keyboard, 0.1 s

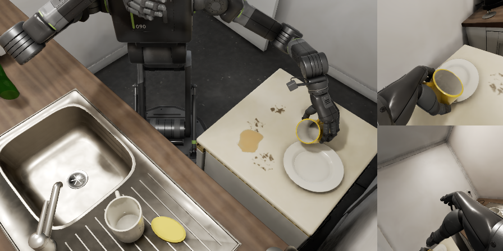R -57 503 750, 97 17 -20, -13 -36 -92, 96, tips 15 -12 123, 21 106 124, 4 106 125, -13 107 122, -28 104 102. L 417 924 629, -6 99 -11, -53 6 85, 71, tips 14 -4 125, 21 -90 125, 4 -90 125, -12 -88 122, -28 -86 109. Camera 1896, 0 82 58, 100 0 0

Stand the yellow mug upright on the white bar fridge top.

L> d1 f1 w8 k3 q1 j3 x15
